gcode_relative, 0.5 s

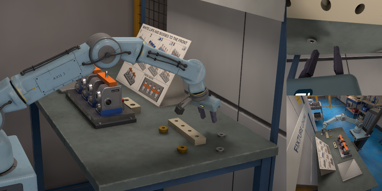R 808 -43 62, 35 12 -93, -33 94 0, 40. Base. Camera -62 -1403 707, 40 86 -33, 91 -42 0

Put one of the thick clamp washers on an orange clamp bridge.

G91 G1 X23.5 Y-39.9 Z-13.9 A0.3 B-1.2 C-3.6 S39.9
